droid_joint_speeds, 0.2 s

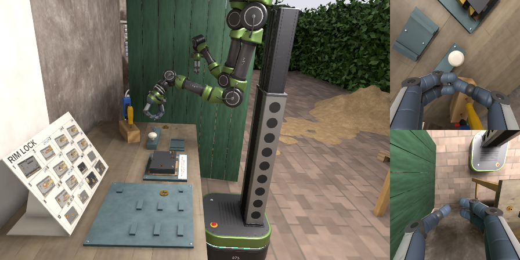R joints 37 0 138 -30 -107 -149, 325 -470 303, -1 0 -100, -8 100 0, 16, tips 0 -17 146, 12 16 147, -12 16 146. L joints -12 2 104 -35 -73 -132, 545 198 147, 11 7 -99, 80 59 13, 0, tips 0 6 129, 12 -6 130, -12 -5 130. Torso joints 789. Base. Camera 339 1507 616, -2 -93 -37, -100 -1 6

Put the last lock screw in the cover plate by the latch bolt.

[0.00, 0.00, 0.00, 0.00, 0.00, 0.00, 0.88, 0.000, 0.000, 0.000, 0.000, 0.000, 0.000, 0.000, 0.000, 0.000, 0.51, -0.10, 0.11, 0.20, 0.21, -0.29, 1.00, 0.000, 0.000, 0.000, 0.000, 0.000, 0.000, 0.000, 0.000, 0.000, 0.000, 0.000, 0.000, 0.00]
